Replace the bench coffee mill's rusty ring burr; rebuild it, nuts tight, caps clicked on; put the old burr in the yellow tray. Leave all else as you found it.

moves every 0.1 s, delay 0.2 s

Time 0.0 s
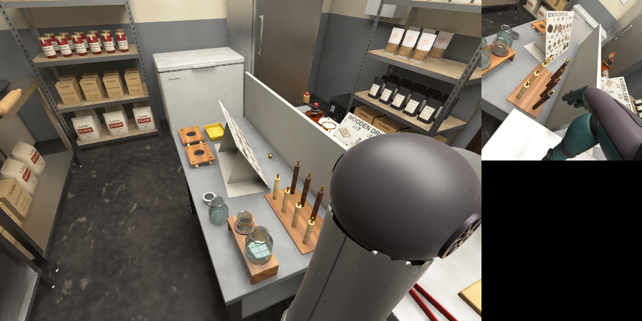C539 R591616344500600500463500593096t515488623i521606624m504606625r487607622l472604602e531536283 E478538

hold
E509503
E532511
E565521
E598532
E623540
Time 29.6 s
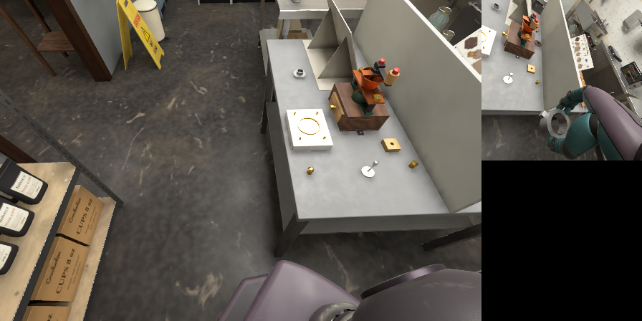C557 R623587287509599495550500587045t516516624i524577626m507577625r490543556l478542551e521532242 E535557

B489545483
B489542484
B490539485
B491535487
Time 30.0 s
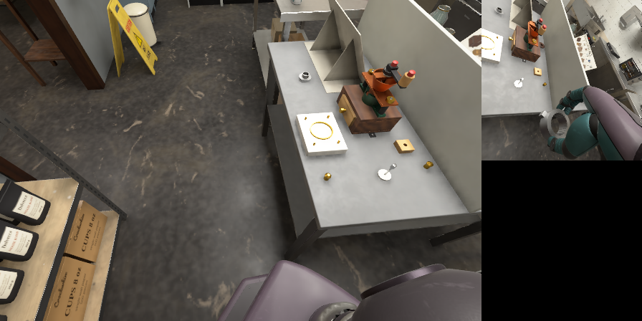C557 R623587287509599495550500587045t516516624i524577626m507577625r490543556l478542551e523532241 E535557

R501499499 B492532488
B493528489
B493524491
B494520492
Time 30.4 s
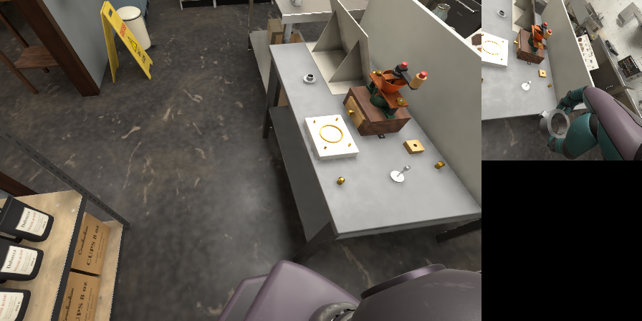C557 R623587287509599495550500587045t516516624i524577626m507577625r490543556l478542551e522532242 E535557

B496517494
B497513495
B497509497
B498505498
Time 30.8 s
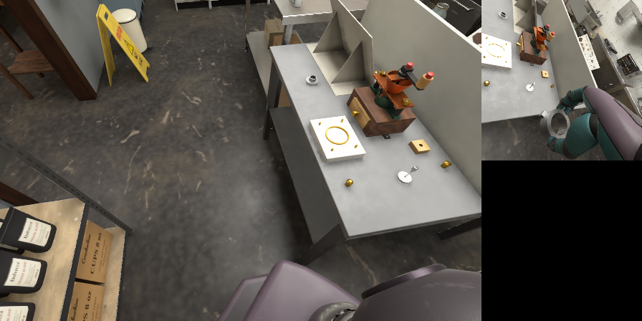C557 R623587287509599495550500587045t516516624i524577626m507577625r490543556l478542551e523532241 E535557

hold
hold
hold
B501503498
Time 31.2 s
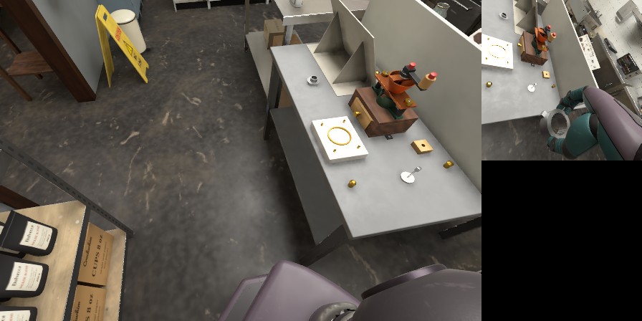C557 R623587287509599495550500587045t516516624i524577626m507577625r490543556l478542551e523532241 E535557

B502508495
B504514491
B507520487
B509526482
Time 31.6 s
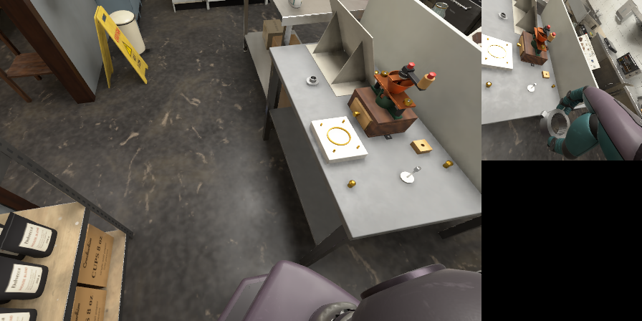C557 R623588287509599495550500587045t516516624i524577626m507577625r490543556l478542551e522533242 E535557

B511532478
B513538474
B515543471
B517547468
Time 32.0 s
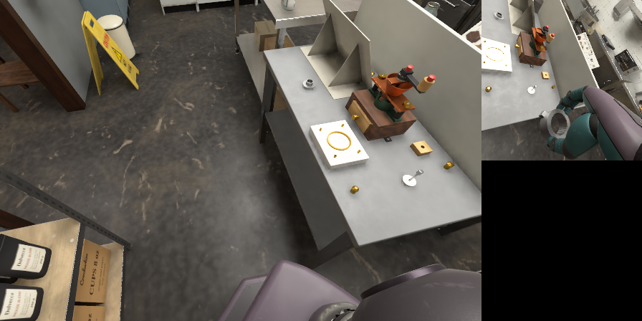C557 R623587287509599495550500587045t516516624i524577626m507577625r490543556l478542551e521533244 E535557

B518551465
B520555462
B521559460
B523562458
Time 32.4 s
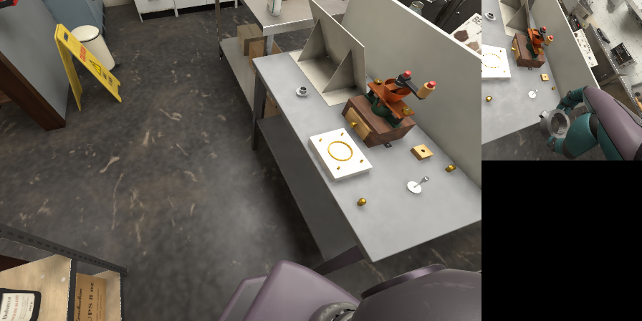C557 R623587287509599495550500587045t516516624i524577626m507577625r490543556l478542551e521533244 E535557

B524564456
B524566454
B525567454
B525568453
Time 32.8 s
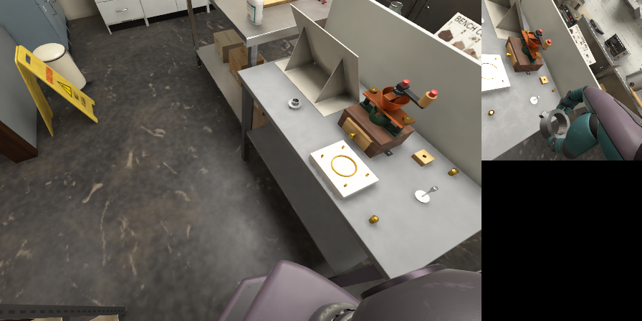C557 R623587287509599495550500587045t516516624i524577626m507577625r490543556l478542551e521533245 E535557

B525568453
B525568453
B525567454
B524566455
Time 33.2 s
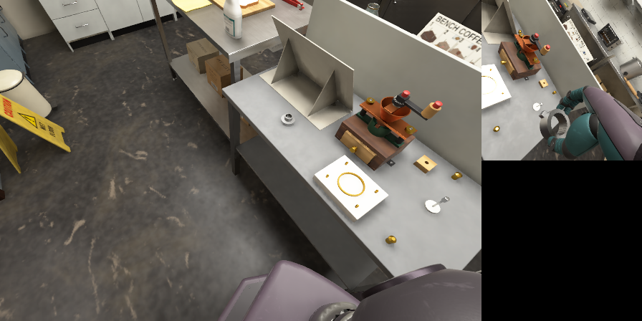C557 R623587287509599495550500587045t516516624i524577626m507577625r490543556l478542551e521532245 E535557

B523563457
B522560459
B521557461
B519554463
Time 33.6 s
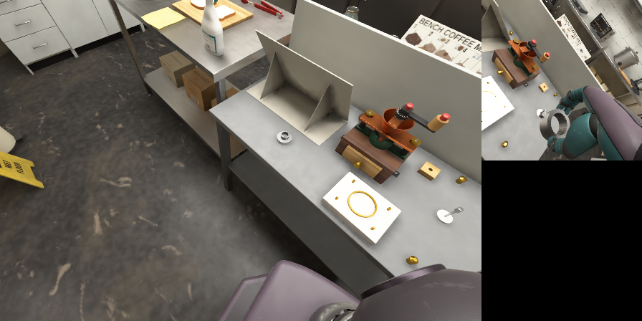C557 R623587287509599495550500587045t516516624i524577626m507577625r490543556l478542551e522532244 E535557

B517550466
B516545469
B514540472
B512535476
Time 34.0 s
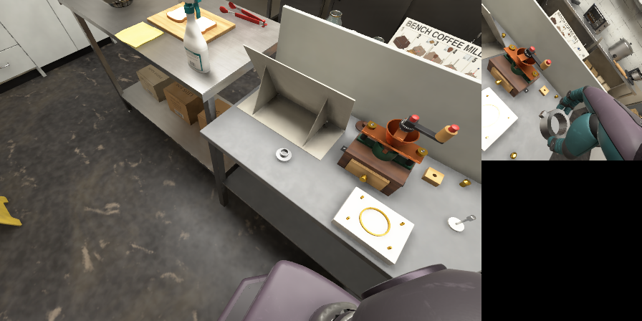C557 R623587287509599495550500587045t516516624i524577626m507577625r490543556l478542551e522532243 E535557

B510530480
B508524484
B506518488
B504511492
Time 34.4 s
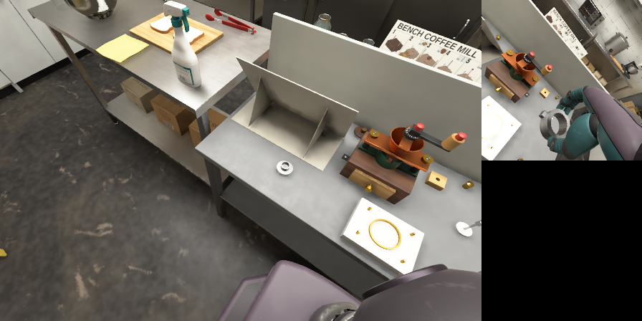C557 R623587287509599495550500587045t516516624i524577626m507577625r490543556l478542551e523532242 E535557

B502505497
hold
hold
hold
